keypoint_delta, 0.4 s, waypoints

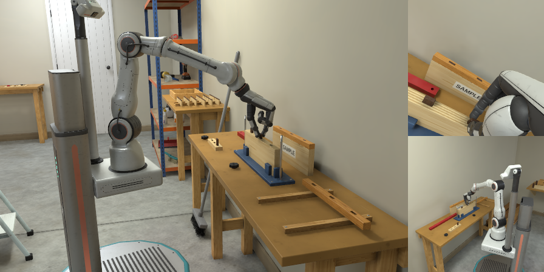R 231 363 1455, 1 100 1, 100 -2 10, 0, tips 18 54 176, 23 79 178, 9 64 89, -15 61 80, -31 60 72. Base. Camera 511, -1 25 97, 100 2 0

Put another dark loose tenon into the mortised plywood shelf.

R500480500495500500504500501t501497500i500503500m500500500r500500500l501499501 B500500500
